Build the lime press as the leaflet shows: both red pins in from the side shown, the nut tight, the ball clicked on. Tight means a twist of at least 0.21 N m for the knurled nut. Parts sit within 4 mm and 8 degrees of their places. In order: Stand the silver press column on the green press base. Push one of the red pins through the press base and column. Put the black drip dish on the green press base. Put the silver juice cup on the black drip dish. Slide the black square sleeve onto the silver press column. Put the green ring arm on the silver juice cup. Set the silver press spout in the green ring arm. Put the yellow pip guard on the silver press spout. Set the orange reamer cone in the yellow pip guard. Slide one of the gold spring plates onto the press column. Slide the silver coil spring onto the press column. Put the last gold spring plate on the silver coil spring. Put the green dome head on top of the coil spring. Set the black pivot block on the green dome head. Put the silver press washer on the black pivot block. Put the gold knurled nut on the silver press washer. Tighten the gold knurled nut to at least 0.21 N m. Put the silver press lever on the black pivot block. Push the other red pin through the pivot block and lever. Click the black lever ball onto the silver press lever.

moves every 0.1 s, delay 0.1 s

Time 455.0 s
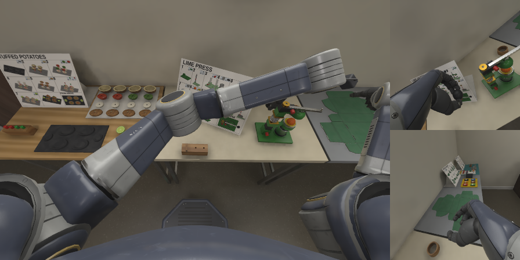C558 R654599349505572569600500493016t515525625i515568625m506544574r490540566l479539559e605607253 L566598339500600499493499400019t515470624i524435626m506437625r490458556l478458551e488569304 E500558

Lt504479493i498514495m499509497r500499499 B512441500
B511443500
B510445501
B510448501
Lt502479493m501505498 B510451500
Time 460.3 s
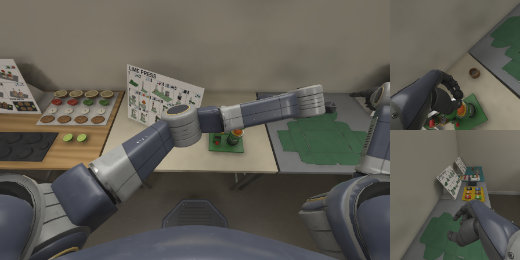C558 R654598349505572569600500493016t515525625i515568625m506544574r490540566l479539559e605607253 L567615337494600501493500400018t515470625i524435626m506438625r490457556l478458551e489578301 E500558

hold
Lm501503499
hold
L499503499e501498500
L498507499
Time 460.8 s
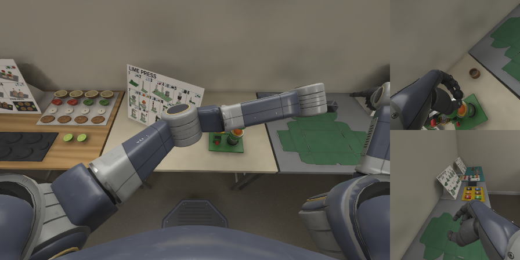C558 R654598349505572569600500493016t515525625i515568625m506544574r490540566l479539559e605607253 L567615337494600501493500400018t515470625i525435625m506438625r490457556l478458551e489577301 E500558

L498505499
Lt501486496
hold
hold
Lt500493498i499506498m500502499
Lt501500500i500501500m500501500
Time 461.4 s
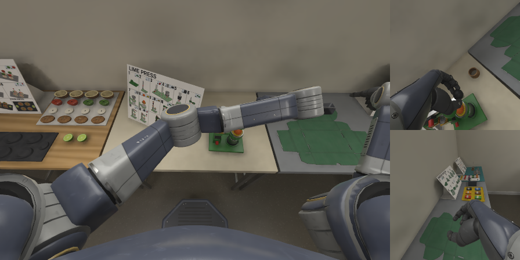C558 R654598349505572569600500493016t515525625i515568625m506544574r490540566l479539559e605607253 L567617337494600501492500400018t515470625i525435626m506438625r490457556l478458551e489578301 E500558

Lt500501500i500498500m500498500
Lt500502500i500497500m500497500
L499499499t500503500i500496500m500495500
Lt500508500i500493500m500492500r500501502l500501501
Li499494500m500491500r500502506l501503503
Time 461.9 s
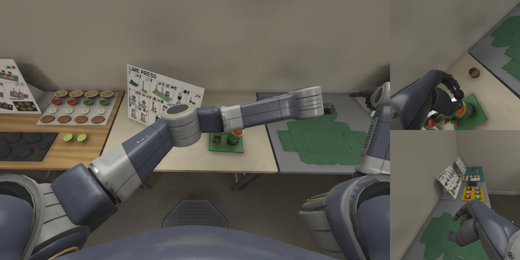C558 R654598349505572569600500493016t515525625i515568625m506544574r490540566l479539559e605607253 L567617337494600501492500400025t515473625i525432626m506435625r490457556l478458551e489578301 E500558

Lr500501504l500502504
Li499499500r500501503l501501506
Lr500501505
Ll501500504
Lr500500504
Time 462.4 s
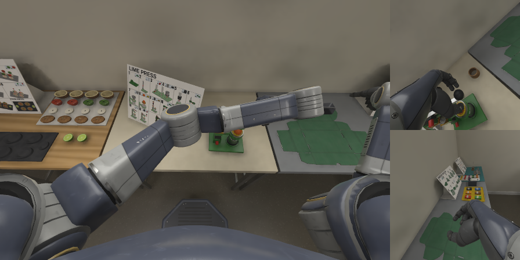C558 R654598349505572569600500493016t515525625i515568625m506544574r490540566l479539559e605607253 L567617337494600501492500400039t515480625i524426626m506426625r490460562l479460557e489578301 E500558

hold
Ll500501501
Lr500500501
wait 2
L499489499
L500478499
L501471498
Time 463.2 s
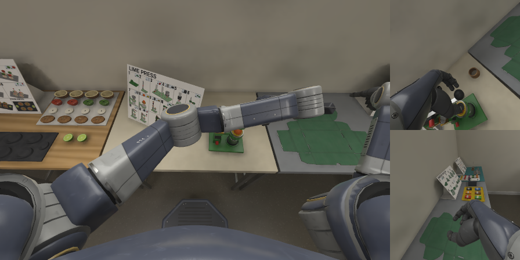C558 R654598349505572569600500493016t515525625i515568625m506544574r490540566l479539559e605607253 L567615337494600501493500400039t515480625i524426626m506426625r490460566l478461560e489577301 E500558

L500470498
L499465500
L498461501
L499458500e506474499
L499458498e508471498
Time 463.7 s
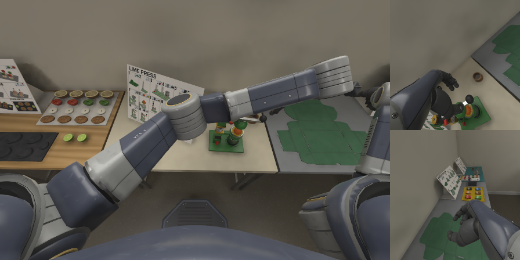C558 R654598349505572569600500493016t515525625i515568625m506544574r490540566l479539559e605607253 L567598337494600501492500400039t515480625i524426626m506426625r490460566l478461560e492568302 E500558

L499465497
L499475497
L498487498
L498495499
hold
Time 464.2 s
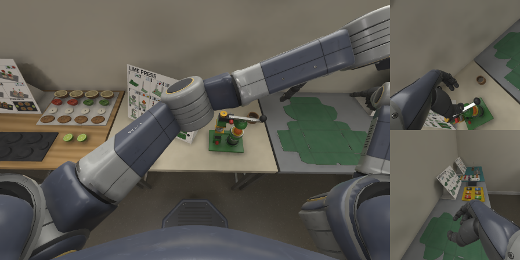C558 R654598349505572569600500493016t515525625i515568625m506544574r490540566l479539559e605607254 L567582337494600501492500400039t515480625i524426626m506426625r490460566l478461560e494558301 E500558

hold
L499509498500500499500t500495500i500505500m500504501
L499518498t500494500i500506500m500505501
L498521498500500498500t499494500i500506500m500505500
L498520498t499494500i500506500m500506500
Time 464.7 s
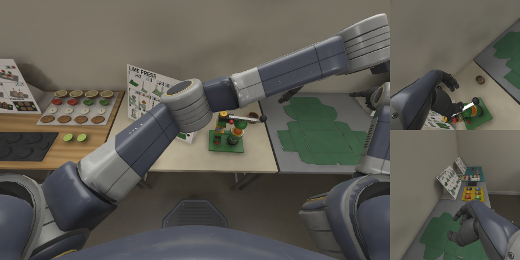C558 R654598349505572569600500493016t515525625i515568625m506544574r490540566l479539559e605607254 L567586337495600500492500400032t516477625i524430626m506429626r490460566l478461560e493561301 E500558

L499520499500500498500t500495500i500506500m500506500
L499520499t500495500i500506500m500506500
L499521498500500499500t500495500i500506500m500506500
L499521498500500498500t500494500i500506500m500506500
L499520498t500494500i500507500m500506500
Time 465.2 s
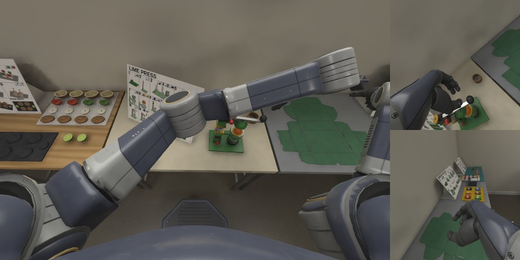C558 R654598349505572569600500493016t515525625i515568625m506544574r490540566l479539559e606607253 L568597336498600500492500400015t515469625i524439626m506438626r490460566l478461560e491569302 E500558

L498519498500500499500t500494499i500507499m500506499
L498516498t500494499i500507499m500506499e497505501
L499513499t500495500m500506500e497504500
L499512499m500504500
L499512498t500498500i499500500m500501500
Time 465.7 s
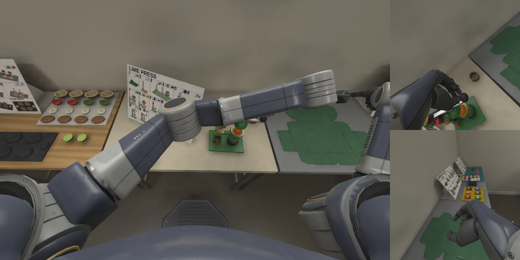C558 R654598349505572569600500493016t515525625i515568625m506544574r490540566l479539559e605607253 L568607336500600500492500400000t515460624i524449625m506447625r490460566l478461560e489574303 E500558

L499510498t501491497i498505499m500505498r500500499l500499499
L498508499t502480491i497511496m499510494r500500497l501499498
L498507499t504470484i496516493m498515491l501500497
L499506499t504468482i495517491m498515490r500500497l501500497
L499508499m498515491r500500497
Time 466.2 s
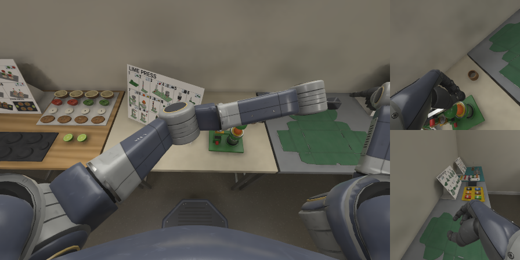C558 R654598349505572569600500493016t515525625i515568625m506544574r490540566l479539559e605607253 L568613336500600500492500400000t515455623i523450625m506451624r490460564l479461558e488577302 E500558

L498509499r500500497l501500498
L498508498t504471484i496515493m498514492r500500497l500500498
Ll500500498
Lr500499497l500500498
Li496517492l500499498
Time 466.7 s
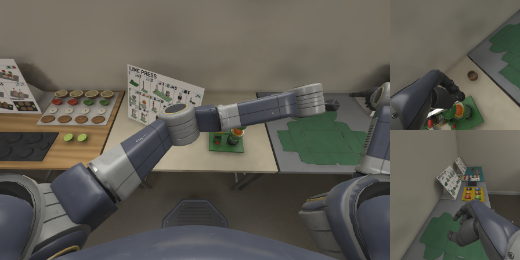C558 R654598349505572569600500493016t515525625i515568625m506544574r490540566l479539559e606607254 L569614336501600501492501400000t515455623i522450625m506452624r490460560l479461554e488578302 E500558

Lr500499498
L497503499i496516492r500499498l500499499
L499496498l500499499
L499488498t503479491i496509496m499509495r499498499
L499480498t503479490r499499500
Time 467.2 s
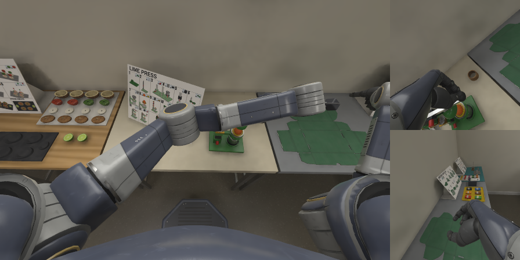C558 R654598349505572569600499493016t515525625i515568625m506544574r490540566l479539559e606607254 L568613336500600500493500400000t515454623i525452625m506452624r490459557l478459552e489577302 E500558

L499471499500500501500t502480491r500499501l500500501
L498463499500500502500t502482491i496510495m500508495
L498457499500500502500r500500501e508470500
L498456499500500502500t502483492l501500501e510470498
L498459500500500502500t500483493i496510496m497507496r500500501e510472496
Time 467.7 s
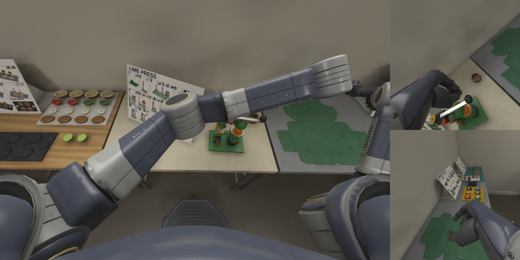C558 R654598349505572569600499493016t515525625i515568625m506544574r490540566l479539559e605607253 L568597336498600500492500400000t517454623i525450625m508452624r490458557l478459552e491568303 E500558

L498466499500500502500t501481491i496511495m497508495r500500501
L499477499t501480490i495512495m498509495
L499490499t503476487i494514493m500511493
L498497499t503476487i494514493m499511493r500500499l500500499
Lt502479489i497516493m498509494
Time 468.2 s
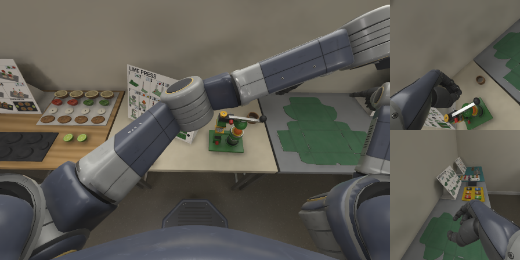C558 R654598349505572569600500493016t515525625i515568625m506544574r490540566l479539559e605607253 L567582337495600500493500400000t517452623i523447626m507453624r490458559l479459553e494558301 E500558

Lt504472484i501522490m499513492r500499498
Lt503473484m498512492l500500499
Lt502476487i498520492m498510494
Lt501487493i497510496m499502498r500501501l500500501
Lt499510500i500494499m501488501r500502503
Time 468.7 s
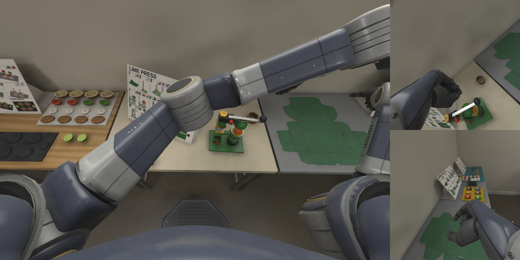C558 R654599349505572569600500493016t515525625i515568625m506544574r490540566l479539559e605607253 L567582337495600500493500400000t517451622i524448626m506454623r490457557l478459552e494558301 E500558

Lt499526502i501481500m501478502r500501505l500501504
Li500481500m501474503r500501504l501502507
Lt499522502i499484500
Lr500500502
Lr500500502
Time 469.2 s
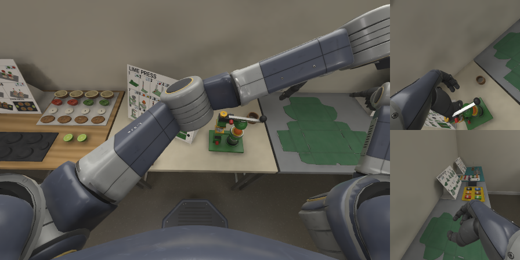C558 R654598349505572569600500493016t515525625i515568625m506544574r490540566l479539559e605607253 L567582337495600500493500400033t515476624i524429626m507428626r490459562l479461558e494558301 E500558

Li500499500
Lr500500502
hold
Lr500500502
Lr500501501
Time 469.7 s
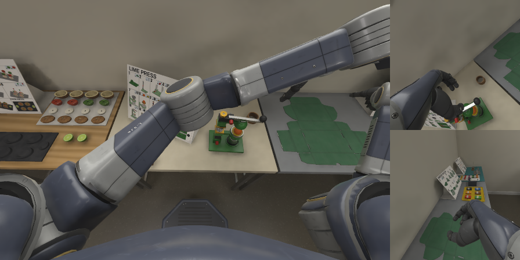C558 R654599349505572569600500493016t515525625i515568625m506544574r490540566l479539559e605607253 L567582337495600500493500400040t515481624i523426625m507426626r490459565l479461560e494558301 E500558

hold
hold
hold
hold
hold
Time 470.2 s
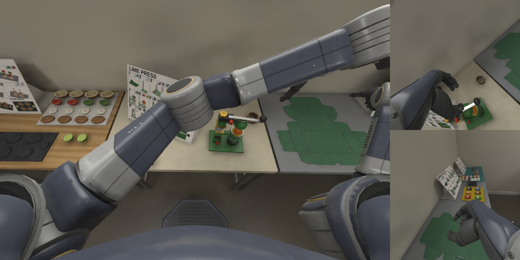C558 R654599349505572569600500493016t515525625i515568625m506544574r490540566l479539559e605607253 L567582337495600500493500400040t515481624i523426625m507426626r490460566l479461560e494558301 E500558

done
